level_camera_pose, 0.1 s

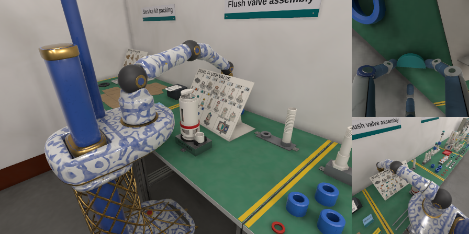R 283 569 1272, 5 98 19, -89 -4 45, 70, tips 0 -40 147, 35 23 147, -41 23 147. Base. Camera 593, -4 45 89, 100 8 0
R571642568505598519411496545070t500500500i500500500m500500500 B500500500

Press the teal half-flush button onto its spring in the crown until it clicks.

R571642568505598519411496545054t500513498i490488497
